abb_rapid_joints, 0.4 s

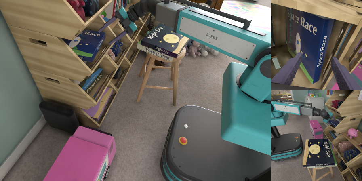R joints 29 85 105 51 -66 28, 769 -188 628, 66 44 -61, -63 -12 -77, 74. Torso joints 326. Camera 349 596 1157, 18 -66 -73, -94 -34 7
MoveAbsJ [29.4,85.0,104.9,50.8,-65.9,27.8], vmax, fine, tool0;
g_MoveTo 73.9;
Set_torso [325.8];

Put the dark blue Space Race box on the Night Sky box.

MoveAbsJ [29.0,84.8,106.8,50.9,-65.3,28.0], vmax, fine, tool0;
